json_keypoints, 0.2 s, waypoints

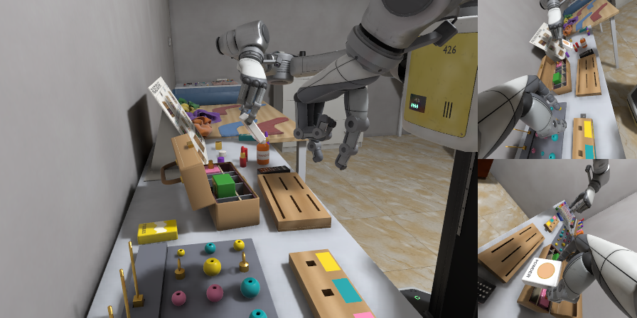R 557 -107 189, 30 5 -95, -3 100 4, 36, tips 13 14 134, 16 85 135, 7 48 68, -11 46 60. L 504 288 204, 0 1 -100, -50 87 0, 13, tips 15 -30 134, 16 -71 136, 7 -47 79, -11 -43 71. Base. Camera 698 730 354, -13 -94 -31, -99 15 -3
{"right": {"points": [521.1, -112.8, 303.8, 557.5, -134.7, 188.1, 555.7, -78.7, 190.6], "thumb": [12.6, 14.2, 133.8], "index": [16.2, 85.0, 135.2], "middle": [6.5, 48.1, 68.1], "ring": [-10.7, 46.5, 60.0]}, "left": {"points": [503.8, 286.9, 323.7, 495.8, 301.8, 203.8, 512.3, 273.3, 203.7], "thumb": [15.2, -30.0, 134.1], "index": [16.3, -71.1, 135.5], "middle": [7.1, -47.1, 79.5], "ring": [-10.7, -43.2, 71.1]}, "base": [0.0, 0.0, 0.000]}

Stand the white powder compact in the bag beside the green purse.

{"right": {"points": [509.5, -13.3, 274.9, 583.1, -24.2, 178.5, 580.4, 17.6, 180.8], "thumb": [13.5, 29.3, 132.3], "index": [17.4, 70.9, 133.4], "middle": [6.5, 47.1, 69.5], "ring": [-10.7, 46.5, 59.9]}, "left": {"points": [503.5, 287.7, 323.6, 495.7, 302.0, 203.6, 512.6, 273.6, 203.7], "thumb": [14.9, -29.6, 134.1], "index": [16.0, -71.6, 135.4], "middle": [7.1, -47.2, 79.7], "ring": [-11.3, -43.1, 71.1]}, "base": [-0.2, -0.3, -0.001]}
